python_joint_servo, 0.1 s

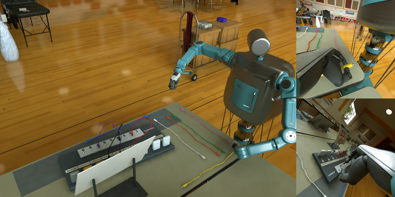R joints -25 89 18 119 76 -22 9, 472 -350 291, 34 16 -93, 84 39 38, 9, tips 17 30 107, 18 64 108, 7 43 74. L joints 29 33 -50 75 97 -88 -48, 259 161 27, -74 -4 -68, -9 100 3, 1, tips 18 -35 106, 21 -57 108, 6 -45 63. Torso joints 390. Base. Camera 1486 947 1244, -45 -72 -53, -85 53 0
right.servo_j([-0.429, 1.548, 0.311, 2.070, 1.327, -0.386, 0.160])
right.gripper.move(0.009)
right.move_thumb(0.017, 0.030, 0.107)
right.move_index(0.018, 0.064, 0.108)
right.move_middle(0.007, 0.043, 0.074)
left.servo_j([0.497, 0.583, -0.878, 1.314, 1.694, -1.532, -0.834])
left.gripper.move(0.001)
left.move_thumb(0.018, -0.035, 0.106)
left.move_index(0.021, -0.057, 0.108)
left.move_middle(0.006, -0.045, 0.063)
torso.move(0.390)
base.move(0.000, 0.000, 0.000)

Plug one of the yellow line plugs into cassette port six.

right.move_thumb(0.017, 0.029, 0.106)
right.move_index(0.018, 0.065, 0.108)
right.move_middle(0.006, 0.043, 0.074)
left.servo_j([0.494, 0.663, -0.837, 1.508, 1.741, -1.559, -0.694])
left.gripper.move(0.000)
left.move_thumb(0.020, -0.049, 0.099)
left.move_index(0.021, -0.044, 0.100)
left.move_middle(0.007, -0.045, 0.063)
